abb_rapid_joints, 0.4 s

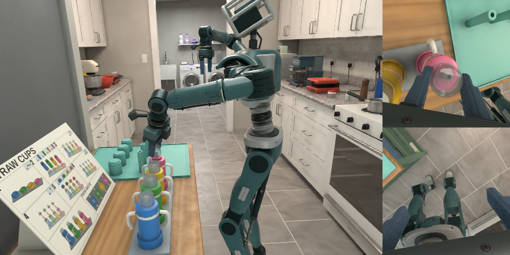R joints 127 47 -91 121 -55 98 -103, 316 -156 371, 0 0 -100, 0 -100 0, 110. L joints 82 120 -92 109 -69 65 -14, 268 526 166, 32 -27 -91, 0 -96 28, 40. Torso joints 474. Base. Camera -205 1281 522, 38 -87 -30, -92 -39 -3
T_ROB_R: MoveAbsJ [126.8,46.5,-91.4,121.0,-54.9,98.2,-103.2], vmax, fine, tool0;
T_ROB_R: g_MoveTo 110.0;
T_ROB_L: MoveAbsJ [81.9,119.5,-92.1,109.2,-68.5,65.5,-13.8], vmax, fine, tool0;
T_ROB_L: g_MoveTo 39.6;
Set_torso [473.7];
Set_base [0.0,0.0,0.0];

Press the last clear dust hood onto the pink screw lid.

T_ROB_L: MoveAbsJ [81.6,119.1,-93.7,108.6,-68.3,63.9,-14.2], vmax, fine, tool0;
T_ROB_L: g_MoveTo 25.1;
